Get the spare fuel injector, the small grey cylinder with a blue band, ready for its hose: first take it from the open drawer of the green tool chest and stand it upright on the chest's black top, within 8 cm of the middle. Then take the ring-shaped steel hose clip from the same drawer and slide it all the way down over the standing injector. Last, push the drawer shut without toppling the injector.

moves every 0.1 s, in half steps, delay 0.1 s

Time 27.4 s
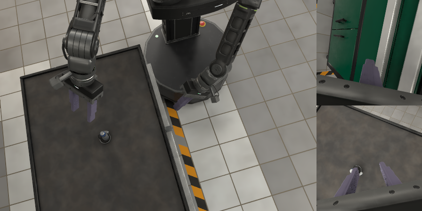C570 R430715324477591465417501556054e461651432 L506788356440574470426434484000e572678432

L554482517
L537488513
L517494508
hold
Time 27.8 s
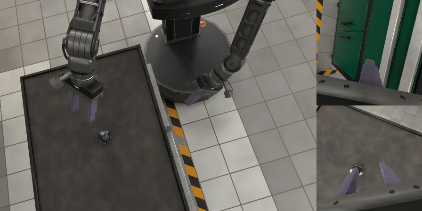C570 R429715324477591465417501556054e461651432 L514785358440574470427434484000e578674434

hold
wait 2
L502498502
L504498503
hold
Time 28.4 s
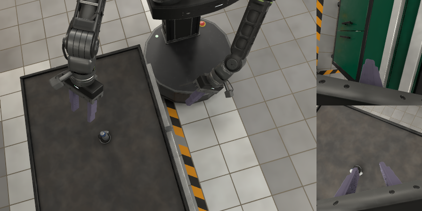C570 R429715324477591465417501556054e461651432 L515785358440574470426434484000e578674434

hold
hold
hold
hold
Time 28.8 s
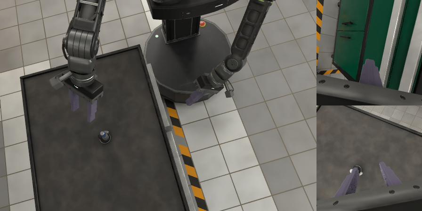C570 R429715324477591465417501556054e461651432 L515785358440574470426434484000e578674434

hold
hold
hold
hold
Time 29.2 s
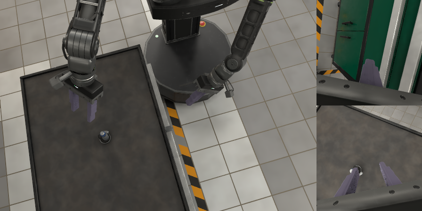C570 R429715324477591465417501556054e461651432 L515785358440574470426434484000e578674434

done
